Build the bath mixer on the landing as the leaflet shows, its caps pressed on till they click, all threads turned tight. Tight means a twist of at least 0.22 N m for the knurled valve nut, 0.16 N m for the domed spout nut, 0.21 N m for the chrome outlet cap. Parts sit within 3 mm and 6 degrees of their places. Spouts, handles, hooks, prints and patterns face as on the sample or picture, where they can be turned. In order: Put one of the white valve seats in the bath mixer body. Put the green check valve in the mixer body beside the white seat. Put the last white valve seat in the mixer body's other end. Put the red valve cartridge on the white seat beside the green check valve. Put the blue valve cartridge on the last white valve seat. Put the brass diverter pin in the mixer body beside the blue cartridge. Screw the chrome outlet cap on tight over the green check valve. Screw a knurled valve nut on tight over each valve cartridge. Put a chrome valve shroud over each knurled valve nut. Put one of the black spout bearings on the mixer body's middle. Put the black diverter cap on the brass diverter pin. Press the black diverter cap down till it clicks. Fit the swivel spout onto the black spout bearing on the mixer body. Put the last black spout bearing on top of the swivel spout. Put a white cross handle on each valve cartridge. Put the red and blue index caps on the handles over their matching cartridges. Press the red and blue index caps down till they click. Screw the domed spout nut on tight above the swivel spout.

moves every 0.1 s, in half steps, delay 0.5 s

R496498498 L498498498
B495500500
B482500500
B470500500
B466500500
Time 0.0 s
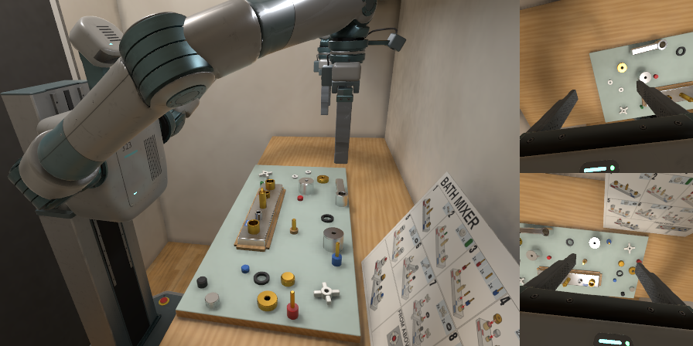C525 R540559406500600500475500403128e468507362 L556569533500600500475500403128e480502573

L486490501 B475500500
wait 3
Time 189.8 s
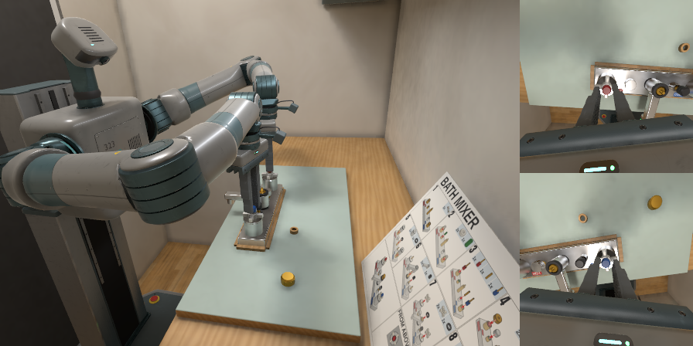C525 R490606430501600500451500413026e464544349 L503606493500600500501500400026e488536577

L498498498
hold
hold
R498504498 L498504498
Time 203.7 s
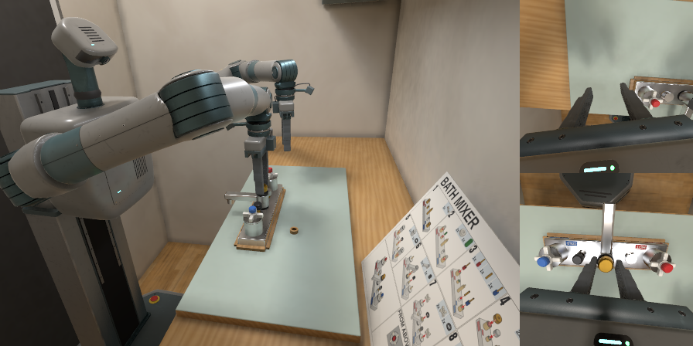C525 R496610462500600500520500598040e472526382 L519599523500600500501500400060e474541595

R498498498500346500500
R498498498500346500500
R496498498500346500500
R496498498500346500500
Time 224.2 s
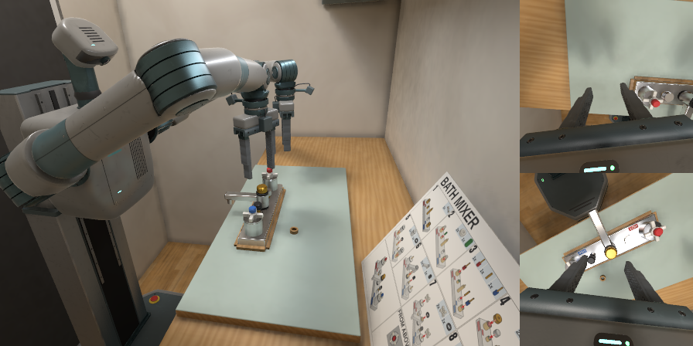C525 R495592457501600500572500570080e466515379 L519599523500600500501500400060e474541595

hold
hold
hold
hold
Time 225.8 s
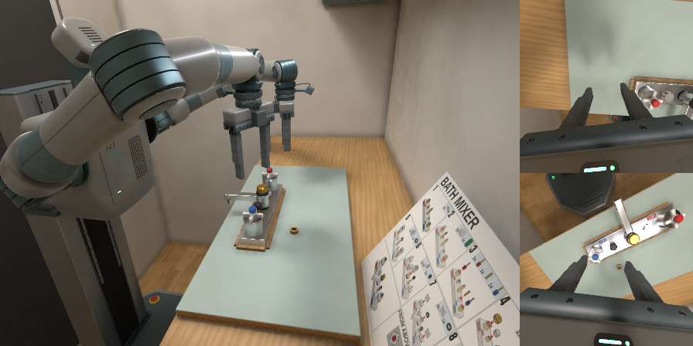C525 R492585440500600499572500570080e458511362 L519599523500600500501500400060e474541595

done
